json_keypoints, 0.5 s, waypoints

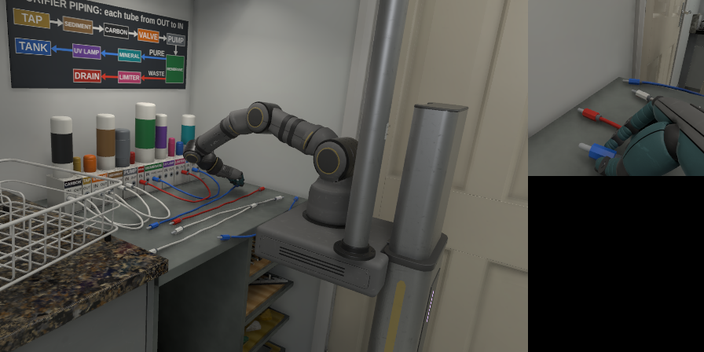R 507 -220 30, 13 -69 -71, -98 -18 0, 2, tips 13 27 104, 13 48 105, 6 36 60. Base. Camera -292 973 447, 49 -84 -26, -85 -52 9
{"arm": {"points": [491.1, -136.8, 115.1, 518.0, -217.5, 29.7, 495.9, -221.6, 29.6], "thumb": [12.6, 27.2, 104.2], "index": [13.3, 48.0, 105.4], "middle": [5.7, 36.5, 60.4]}, "base": [0.0, 0.0, 0.000]}

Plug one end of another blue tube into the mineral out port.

{"arm": {"points": [500.3, -163.1, 172.9, 562.3, -215.4, 83.9, 547.0, -228.3, 83.1], "thumb": [14.6, 43.2, 98.2], "index": [16.3, 34.0, 99.4], "middle": [5.7, 36.5, 56.5]}, "base": [-0.4, -0.3, 0.000]}
